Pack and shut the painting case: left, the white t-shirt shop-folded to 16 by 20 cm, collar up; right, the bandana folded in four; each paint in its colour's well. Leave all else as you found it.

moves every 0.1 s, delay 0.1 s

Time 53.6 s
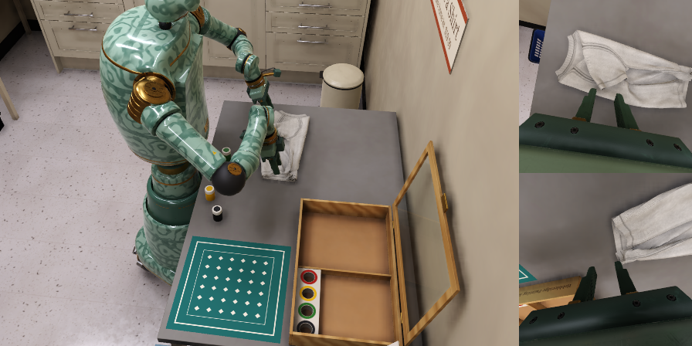C547 R516800535527596493516503599034e478743470 L510798608538592491483497401034e476764682

R500499500
R500499499 L500499498500501500500
R499499498 L500499495501503501503
R498499495501500500500 L501500492501506502500
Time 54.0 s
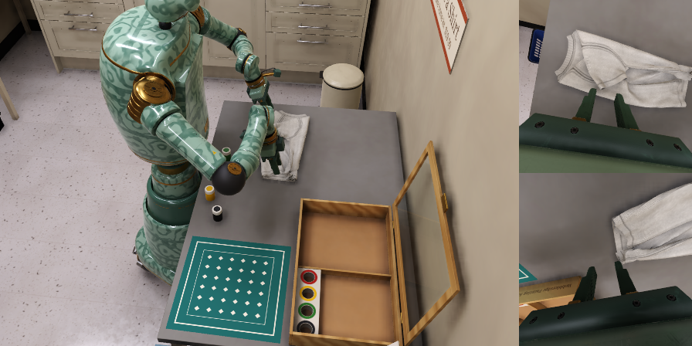C547 R516800535527596493516503599034e478743470 L510798607538592491482498402034e477764682

R498499493501500501503 L502500488501508502500
R497499492 L502499484502509503500
R497498491 L502499482503512503503
R496498489501500501500 L503500479503514504500
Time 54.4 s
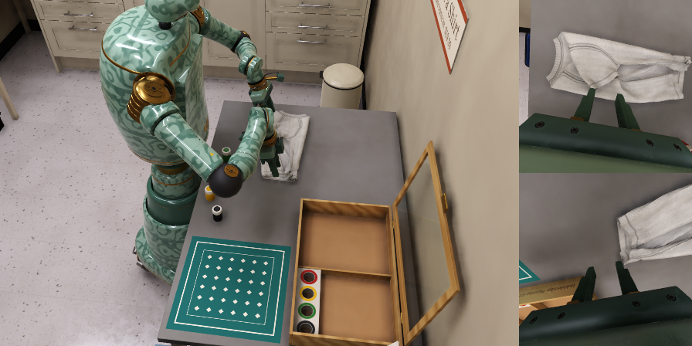C547 R515800532526596493516502599037e476743467 L511798601533594489470499405040e480765678

R495498486501499502500 L503500476503516505500
R495498486 L503500475503517505500
R496498486500500501503 L503500475503517505504
R496498486500500502500 L503501476503516505500
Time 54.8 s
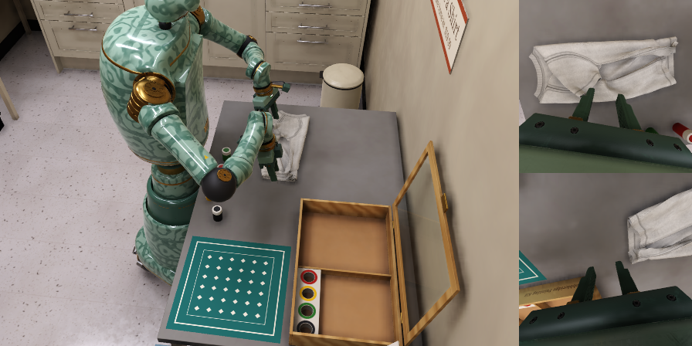C547 R513799526524597495515502599037e472741462 L512799591523596487448501415044e487765669

R495497486 L504501477503516505500
R496497487501499501500 L504500477503517504500
R496498486501499502503 L503500477503517504500
R495498486 L503501478503517504500
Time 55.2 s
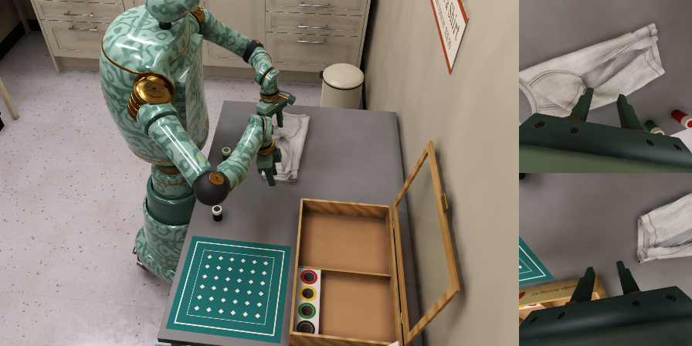C547 R512798520522597496514501599043e467739458 L514799581513598488428501431044e494764658

R495498487500500501500 L504501478503517503503e507500474
R496498487501500501500 L504501478503517501500
R496497486501500502500 L504502479503517500500
R496497486 L503503479503517500500
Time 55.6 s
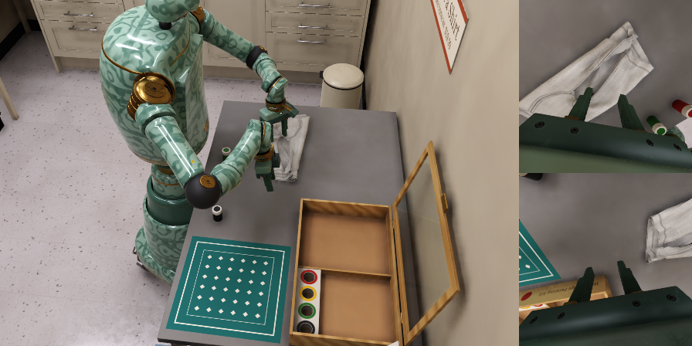C547 R510798514520598497514501599043e462737454 L516800571506599491412501452047e497763647

R496497487500499501504 L503504479502517501500
R495498486501499502500 L504504479502518501500
R495498486501500502504 L504504480502518500500
R496498486 L503505480503517500500e498501475
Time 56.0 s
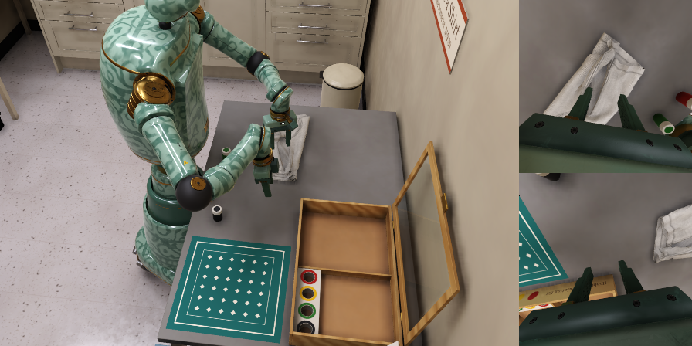C547 R508797508517598498513500599048e457735450 L518802562503600494403501477047e499763636

R496497487500500501500 L503506480503517500500
R496498487500499502500 L503506482502517500500
R496498488 L503505485502515500500
R496498490501500501500 L503504487502512500500
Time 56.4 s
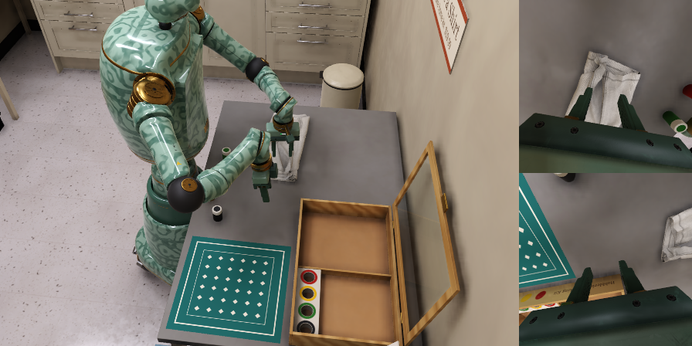C547 R506796502515599498512500599048e452733447 L519804554501600497400501503047e498762625

R497498493 L503503489501510500500
R498499494 L502502492501508500500
R499499496 L501502494501506500500
R499499498
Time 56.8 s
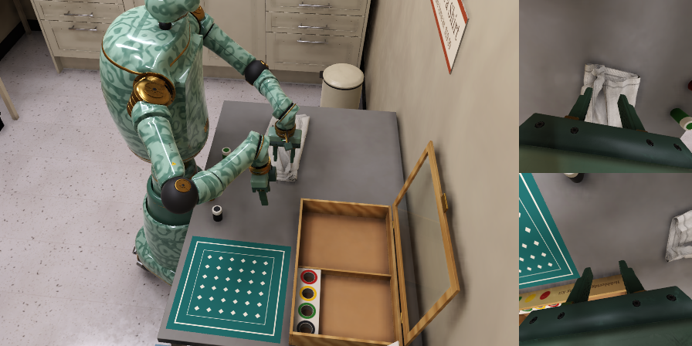C547 R505795498515599499513499599048e449732445 L520806549500600500402500517047e497761618

hold
hold
hold
hold
L500504499500500500497
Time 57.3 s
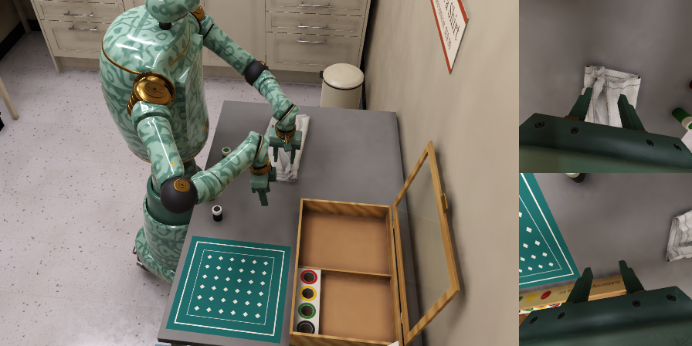C547 R505795498515599499513499599048e448731445 L520806549500600500402500519047e497761617

L501509499500500500494
L501513499
L501514500499500499497
L501515499
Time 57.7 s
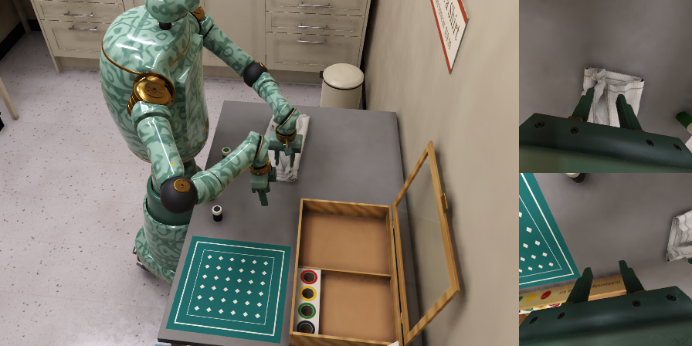C547 R505795498515599499513499599048e448731445 L521811548500600500402500519037e496762616

L501516499500500500500
L501514499
L501510500
L500505500
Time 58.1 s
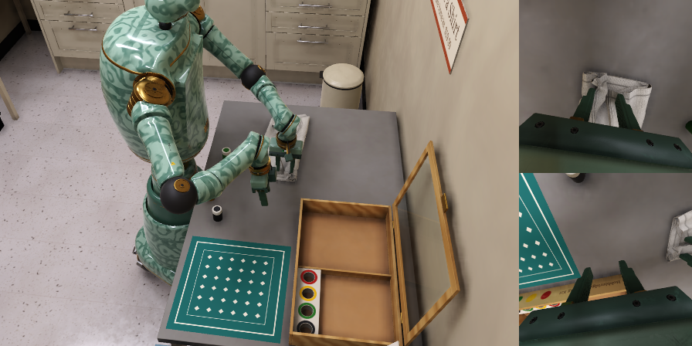C547 R505795498515599499513499599048e448731445 L521817548500600500402500519038e494764615

hold
hold
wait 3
L500501500
L500503500
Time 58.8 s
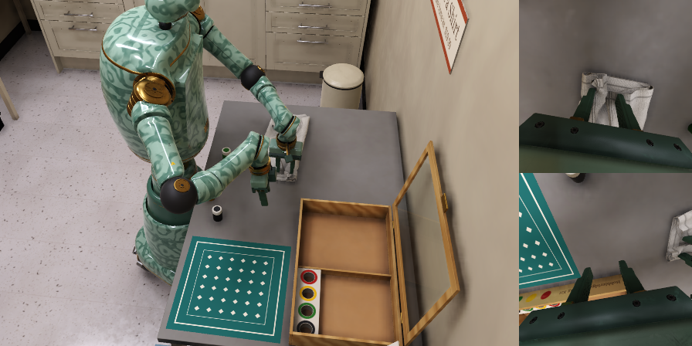C547 R505795498515599499513499599048e448731445 L521818548500600500402500519038e494764615

L499503500
L499503500500501500497
L500503500500501500508
L500503500
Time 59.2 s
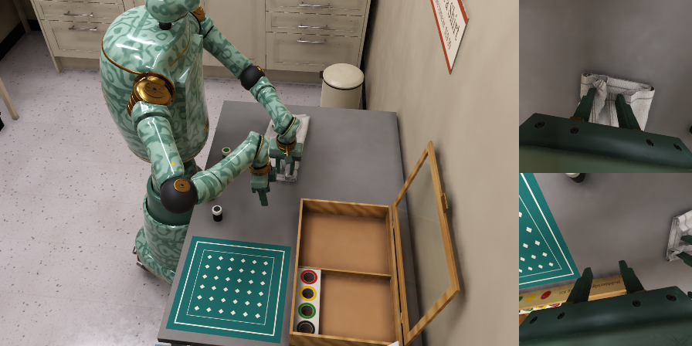C547 R505795498515599499513499599048e448731445 L521819548500600500402500519038e493764615

L500503501
L500504501
L500504501
L499503501
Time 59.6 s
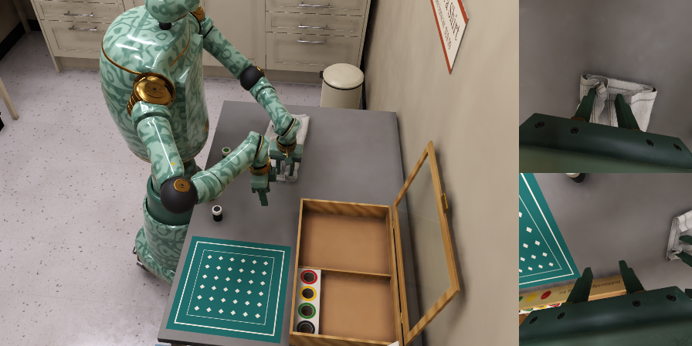C547 R505795498515599499513499599048e448731445 L522821548500600500402500520036e493765615

hold
R500500500
L500503501
hold
L499503501500499500493
hold
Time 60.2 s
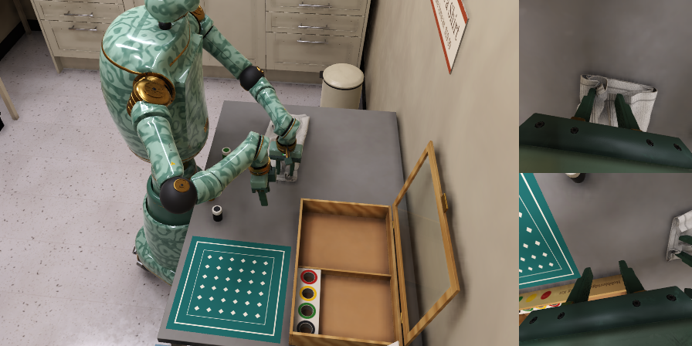C547 R505795498515599499513500599048e448731445 L522821548500600500402500520036e493765615

L498503501500500501494
L497503501
L497503501500500500493
L497503501
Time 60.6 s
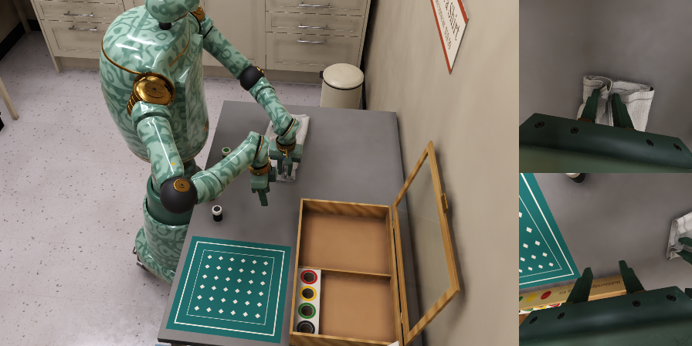C547 R505795498515599499513500599048e448731445 L521821548500600500402500519024e493765615

L496503501500500501493
L496504501
L497503501500500500496
L496503501
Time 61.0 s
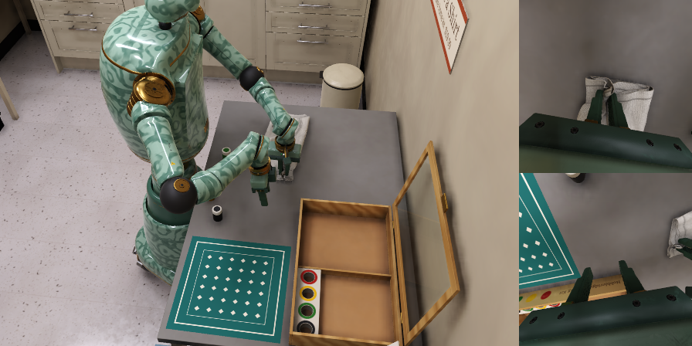C547 R505795498515599499513500599048e448731445 L520821548500600499402501519012e493765616

hold
hold
hold
hold
L498504501
hold
L498503501
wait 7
L498504501
hold
L498503501
hold
hold
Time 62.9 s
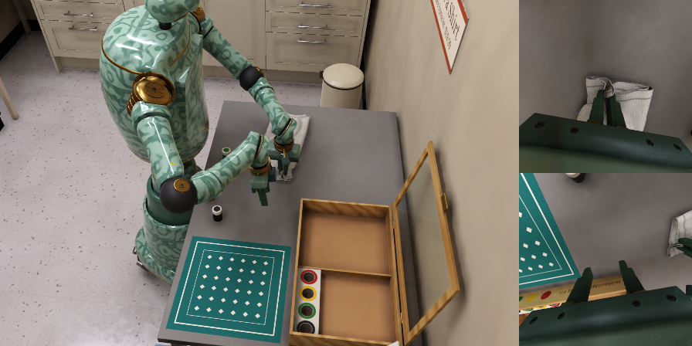C547 R505795498515599499513499599048e448731445 L520821548501600499402501519007e493766616

hold
hold
hold
L499504501
hold
L498503501
hold
hold
hold
hold
L499504501
hold
hold
L499503501
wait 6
L499504501
hold
hold
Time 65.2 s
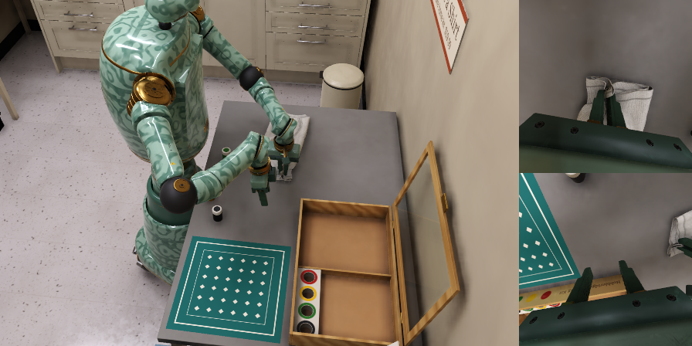C547 R505795498515599499513500599048e448731445 L520821548501600499402501519007e493766616

L499503501
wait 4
L499504501
hold
L498503501
hold
hold
hold
L499504501
hold
hold
L499501502500500501500
L499498502498500501500
L500493503497500501500
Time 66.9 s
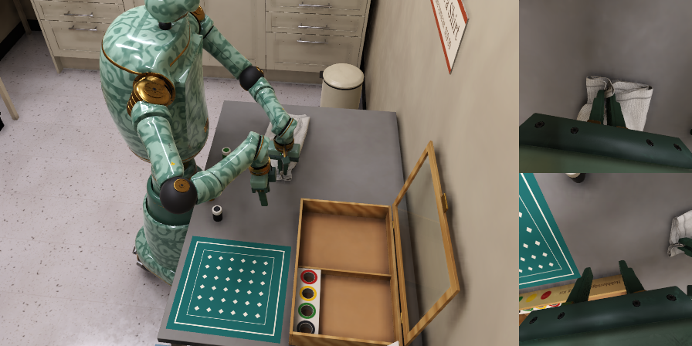C547 R505795498515599499513499599048e448731445 L520821548500600499402501519007e493766616

L500488505496500501500
L501483506494500500500
L501481508493500501495
L501480510493500501500
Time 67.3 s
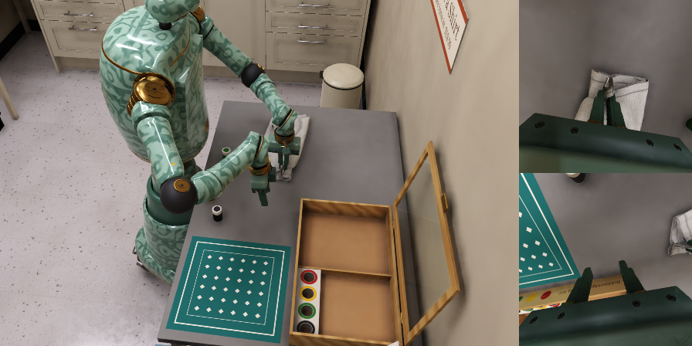C547 R505795498515599499513499599048e448731445 L520815550500600491402501519006e494766622

L502480512493501501500
L502480513493501501500
L503481514493500501500
L503482515492500501500
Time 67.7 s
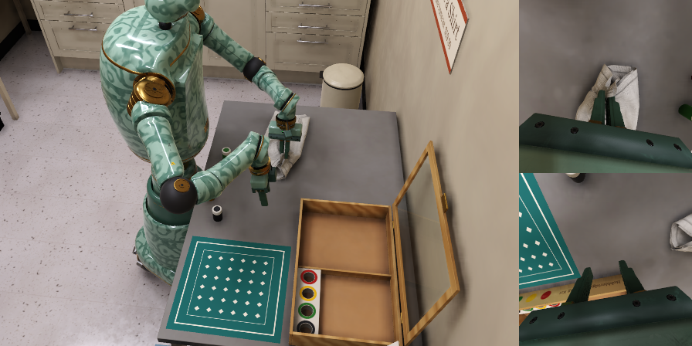C547 R505795498515599499513499599048e448731445 L521806556498598481402502520005e496766632

L503483517492500501500
L503484518493500501500
L503485518493501501500
L503487519493501501500
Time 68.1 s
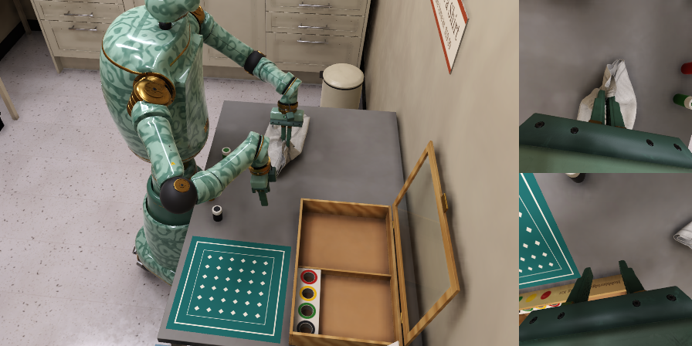C547 R505795498515599499513499599048e448731445 L522799563497595469402503520005e496766643

L503489521493500501500
L503490522493500501500
L503492520493500500500e489504521
L502495512495500500500
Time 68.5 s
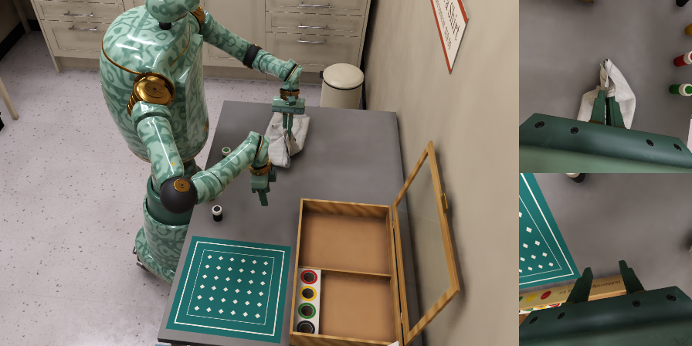C547 R505795498515599499513499599048e448731445 L524794572496591459402504520005e493766654

L501498504
hold
hold
hold
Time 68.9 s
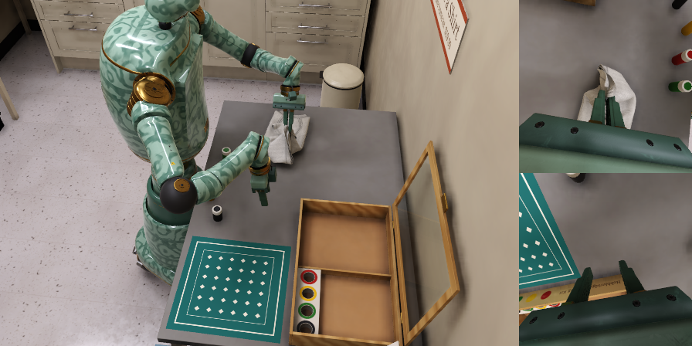C547 R505795498515599499513499599048e448731445 L524793574495590457402505520005e491767657

hold
hold
L499501497501500500500
L498502494503500500500
L497504490504500500500
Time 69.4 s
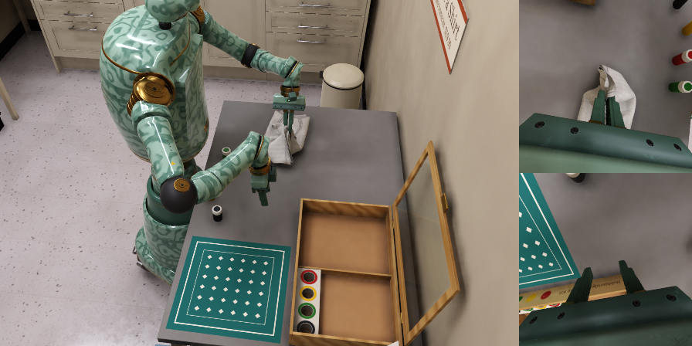C547 R505795498515599499513500599048e448731445 L524794573495590458402504520005e491767657

L497505487505500500500
L497507484506499499500
L496509482507499499500
L495510482508499499500
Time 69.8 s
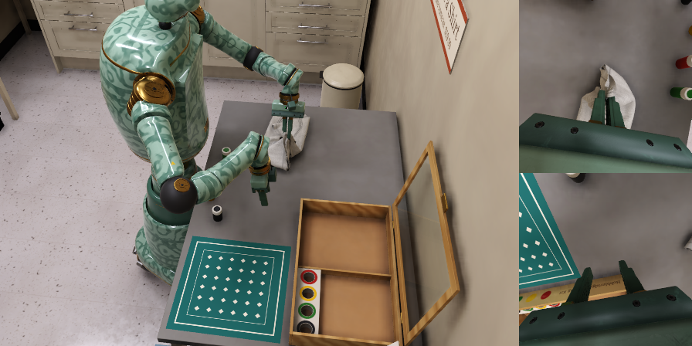C547 R505795498515599499513500599048e448731445 L523797567496594465402503519005e494766650

L496510482508499499500
L496512482507500500500
L496513483507500499500
L496514484507500499500
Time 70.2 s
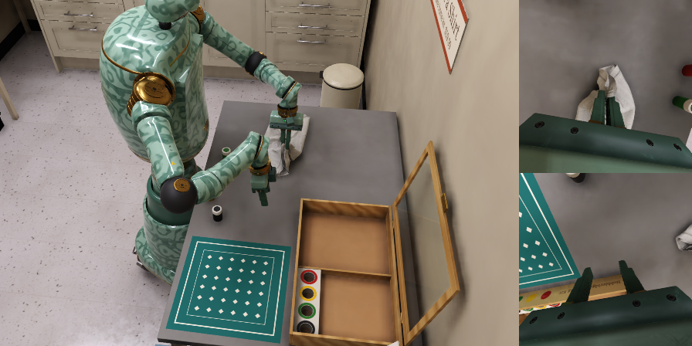C547 R505795498515599499513500599048e448731445 L521802559497597476402501519005e497765639

L497514484507500499500
L497514483507500499500
L496514484507500499500
L496515485507500499500
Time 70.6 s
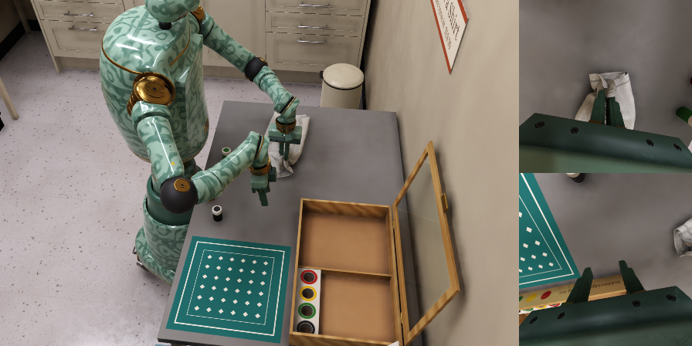C547 R505795498515599499513500599048e448731445 L520809552498599488402500519005e497764628

L497515485506500498500
L497514486506500499500
L497511489505500499500
L498508492503500499500
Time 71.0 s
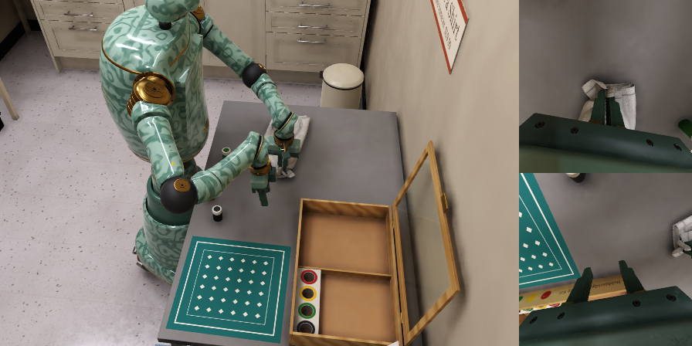C547 R505795498515599499513500599048e448731445 L519815546499600498402499519005e495763617

L499505495502500499500
L499503498
hold
hold
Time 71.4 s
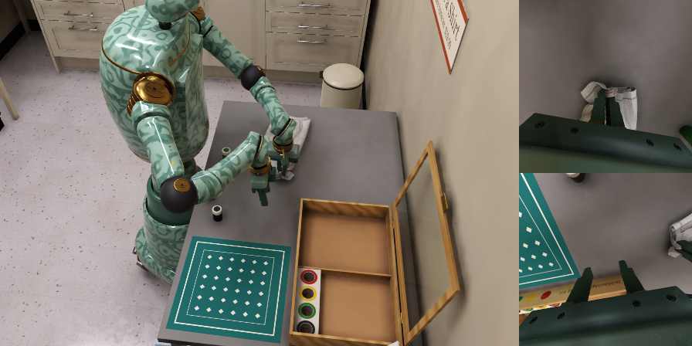C547 R505795498515599499513500599048e448731445 L518817544500600500402500519005e494762612

L500499500
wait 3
L500501500
L500503499
L499504498
L499505498
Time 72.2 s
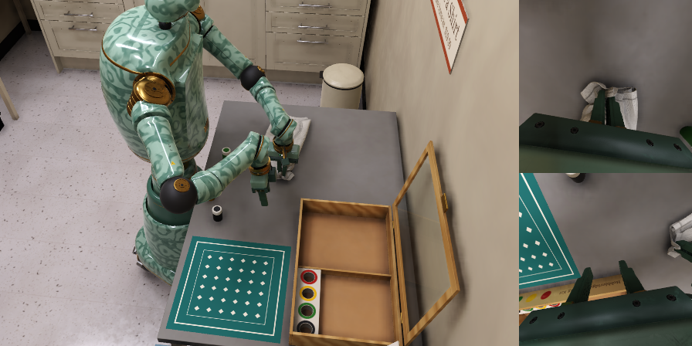C547 R505795498515599499513500599048e448731445 L519818544500600500402500519005e494762612

L499504499
hold
hold
hold
hold
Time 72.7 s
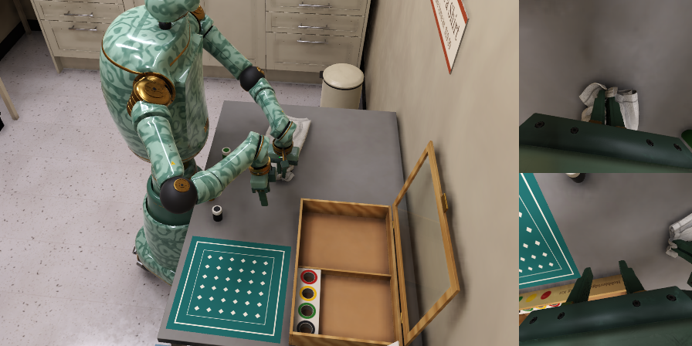C547 R505795498515599499513500599048e448731445 L518819543500600500402500519005e493763611

L500501500
hold
L500500500500500500510
L500500500500500500507
L501500500500500500510
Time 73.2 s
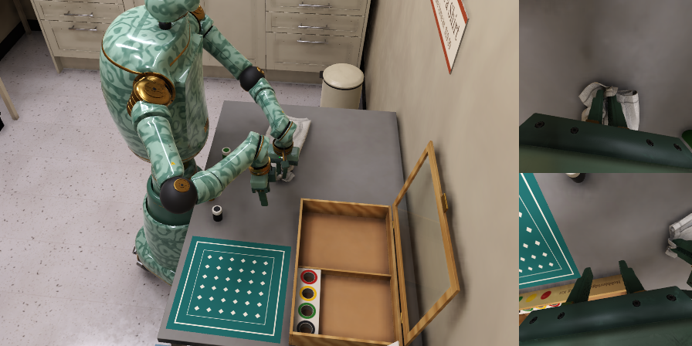C547 R505795498515599499513499599048e448731445 L518819543500600500402500519015e493763611

hold
L501499500500500500509
hold
L501500500500500500508
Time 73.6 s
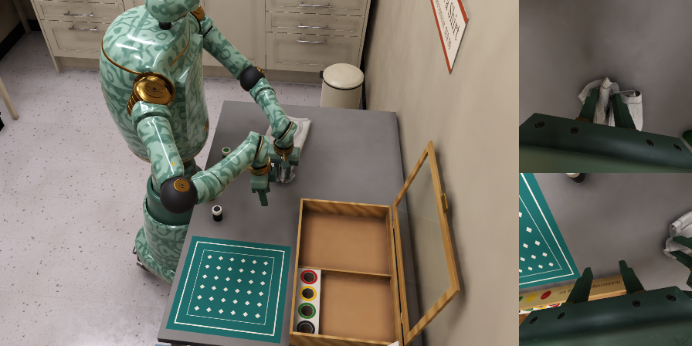C547 R505795498515599499513499599048e448731445 L519819543500600501402500519028e493762611

L501501500
L501501500500500500508
hold
L501500500500500500509
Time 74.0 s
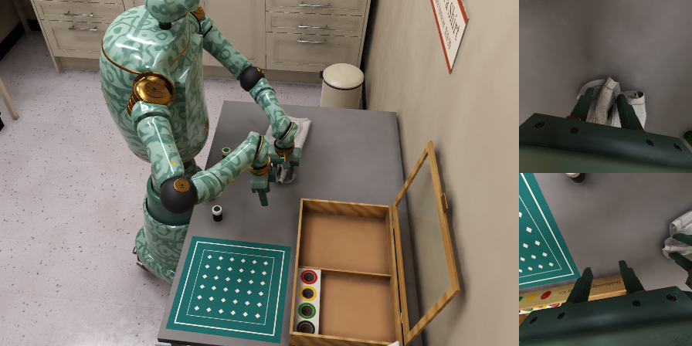C547 R505795498515599499513499599048e448731445 L519820543500600501402500519044e493762610

L501501500
hold
L500501500
hold
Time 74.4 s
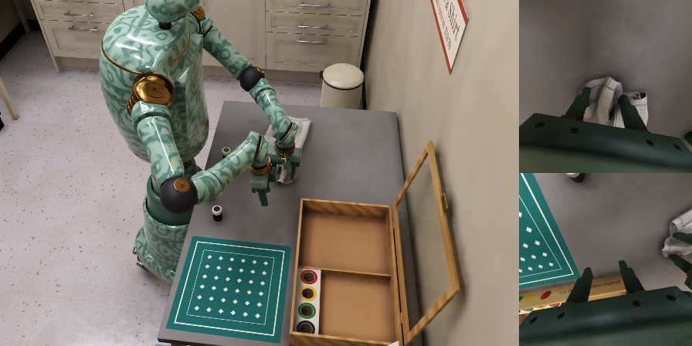C547 R505795498515599499513500599048e448731445 L520820543500600501402500519053e493762610

hold
L500501500500500500497
L500501501500500500496
hold
L500500500500500499503
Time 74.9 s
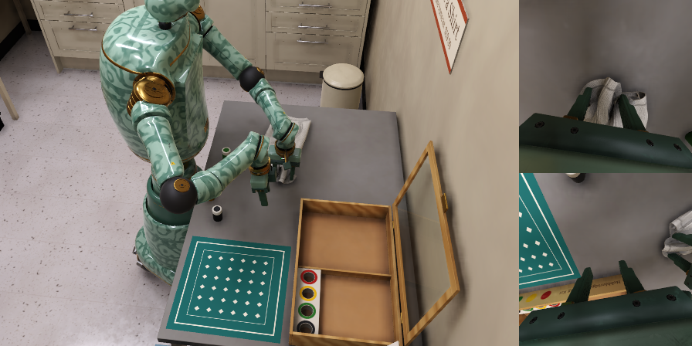C547 R505795498515599499513499599048e448731445 L520821543500600501402499519049e493762610

L500500500
hold
hold
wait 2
L500494501
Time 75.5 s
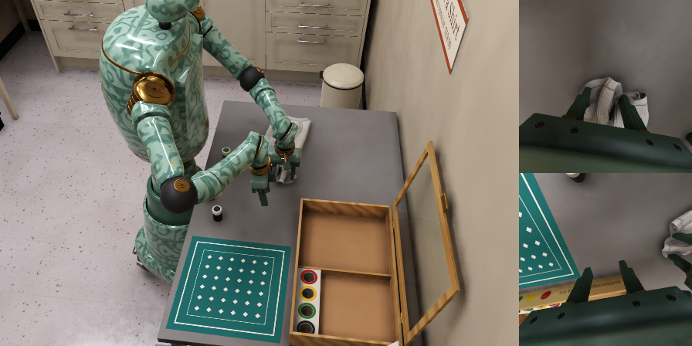C547 R505795498515599499513499599048e448731445 L520821543500600501402500519052e493762610

L500487501499500500497
L502482503497500501500
L503480504494500501500
L504482506491500501500
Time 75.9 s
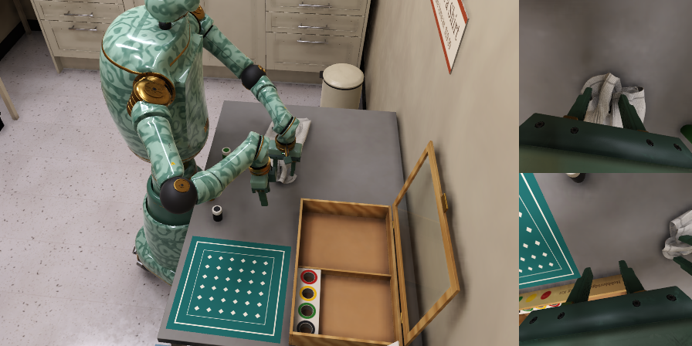C547 R505795498515599499513499599048e448731445 L521815544500600498402500519049e495762612

L505484507489500501497
L507486508488500501500
L508488509488500502500
L510490511489500502500
